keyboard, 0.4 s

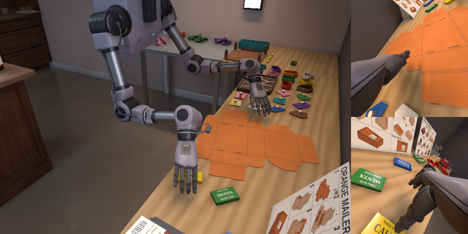R 51 658 676, -1 100 -3, 0 -3 -100, 96, tips 15 -12 123, 26 106 124, 5 106 125, -16 106 122, -39 99 105. L 419 684 1240, -7 100 4, -27 -5 96, 28, tips 55 -104 75, 30 -141 100, 5 -153 102, -20 -145 98, -44 -121 87. Base. Camera 1551, 0 51 86, 100 0 0

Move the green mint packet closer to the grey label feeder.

B 10 -91 12.0
